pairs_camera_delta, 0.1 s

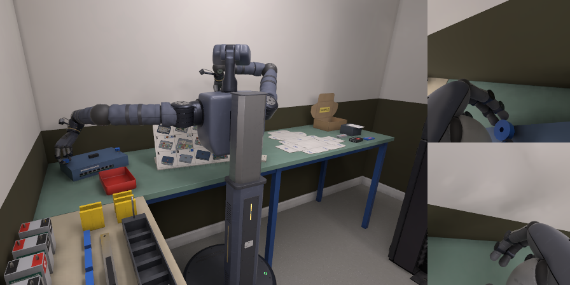R 21 -277 1570, -1 95 31, 8 -31 95, 30, tips 15 24 124, 24 69 125, 6 69 125, -10 40 66, -21 39 60. L -734 85 1220, -1 95 31, 31 -29 91, 24, tips 15 -27 125, 24 -66 126, 6 -67 125, -10 -40 66, -21 -40 59. Base. Camera 547, 1 -95 -31

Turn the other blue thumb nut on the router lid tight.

R: position x=+0 y=+0 z=+0 thumb thumb_x=-1 thumb_y=+0 thumb_z=+0 ring ring_x=+0 ring_y=+0 ring_z=-1 little little_x=+0 little_y=+0 little_z=+0 | L: position x=-1 y=+0 z=+0 rotation rx=-0.2 ry=+17.5 rz=+5.6 grip=-8 thumb thumb_x=-1 thumb_y=-2 thumb_z=+0 index index_x=+0 index_y=+6 index_z=+0 middle middle_x=+0 middle_y=+4 middle_z=+1 little little_x=-1 little_y=+0 little_z=+0 | base forward=+0 left=+0 turn_left=+0.0
